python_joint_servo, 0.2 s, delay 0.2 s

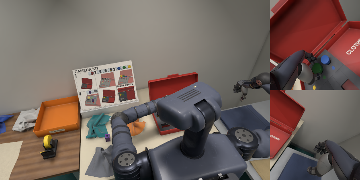R joints 88 102 -75 113 -98 68 -158, 425 -517 224, 0 0 -100, 99 -16 0, 60, tips 15 10 124, 21 84 125, 4 84 125, -13 85 122, -27 86 109. L joints 74 4 -86 85 39 -78 72, 559 -111 59, 0 0 -100, -98 21 0, 31, tips 15 -23 124, 24 -69 125, 6 -69 125, -10 -43 56, -22 -42 51. Torso joints 645. Base. Camera -235 217 977, 76 -11 -64, -20 -98 -7
right.servo_j([1.538, 1.785, -1.304, 1.965, -1.705, 1.179, -2.765])
right.gripper.move(0.060)
right.move_thumb(0.015, 0.010, 0.124)
right.move_index(0.021, 0.084, 0.125)
right.move_middle(0.004, 0.084, 0.125)
right.move_ring(-0.013, 0.085, 0.122)
right.move_little(-0.027, 0.086, 0.109)
left.servo_j([1.286, 0.068, -1.503, 1.481, 0.673, -1.364, 1.249])
left.gripper.move(0.031)
left.move_thumb(0.015, -0.023, 0.124)
left.move_index(0.024, -0.069, 0.125)
left.move_middle(0.006, -0.069, 0.125)
left.move_ring(-0.010, -0.043, 0.056)
left.move_little(-0.022, -0.042, 0.051)
torso.move(0.645)
base.move(0.000, 0.000, 0.000)

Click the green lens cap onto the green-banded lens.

left.servo_j([1.282, 0.070, -1.504, 1.484, 0.669, -1.362, 1.251])
left.gripper.move(0.017)
left.move_thumb(0.018, -0.040, 0.120)
left.move_index(0.023, -0.060, 0.123)
left.move_middle(0.006, -0.062, 0.123)
left.move_ring(-0.011, -0.042, 0.056)
